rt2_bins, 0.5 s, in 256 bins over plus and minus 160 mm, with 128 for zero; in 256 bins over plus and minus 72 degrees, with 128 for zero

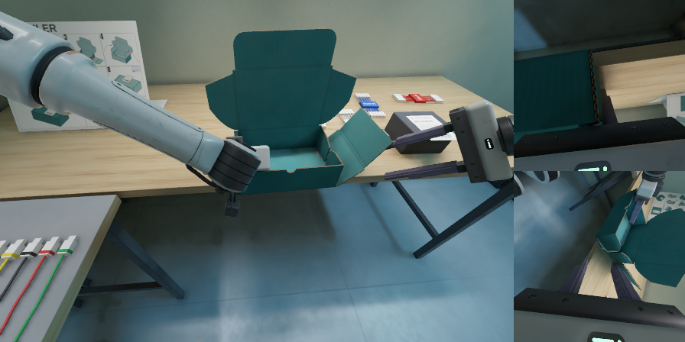R 483 -281 852, 35 66 -67, 60 39 70, 56. L 555 61 802, 78 9 -62, -12 99 0, 9. Base. Head 1 46. Camera 150 1 1160, 70 1 -72, 2 -100 0

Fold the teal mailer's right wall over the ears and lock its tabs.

0 140 142 142 105 104 145 144 128 128 128 128 128 128 255 128 128 128 128 128
